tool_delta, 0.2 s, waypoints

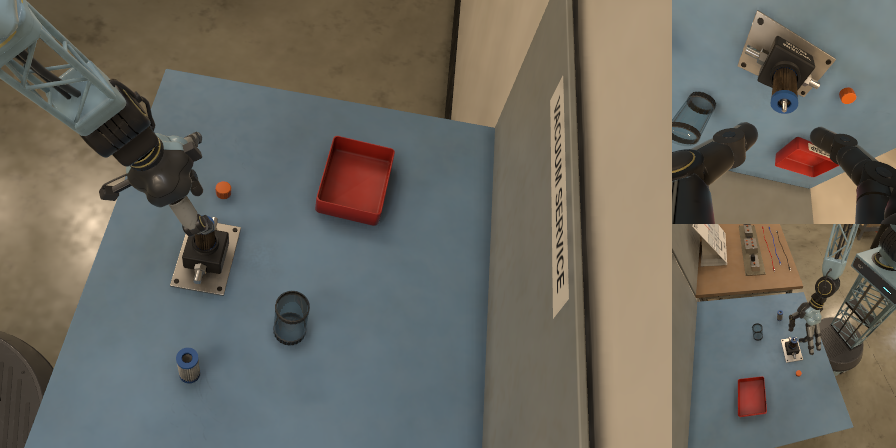R -123 1083 720, 38 92 12, -31 0 95, 54, tips 0 -39 176, 30 124 157, 0 38 178, -30 125 157. Camera 2078, 8 84 54, 99 -10 0

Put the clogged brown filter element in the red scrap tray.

R504501512500500500501t500500500i500500500m500500500r500501500
